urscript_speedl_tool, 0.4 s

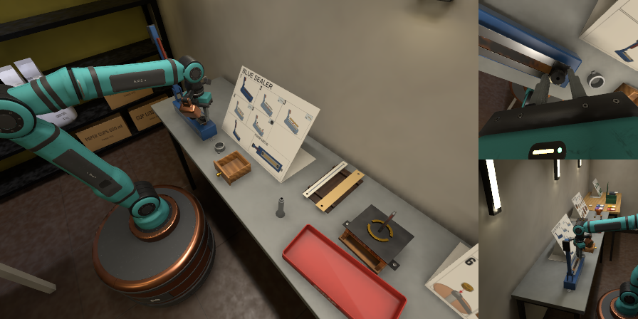R -220 613 829, 0 100 0, 96 0 -28, 36. Base. Camera 710, -7 74 67, 100 9 0

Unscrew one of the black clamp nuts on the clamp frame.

speedl(in_tool([0.003, 0.000, 0.000, 0.00, 0.00, -0.15]), a=5)
rq_move(255)
set_base([0.000, 0.000, 0.000])
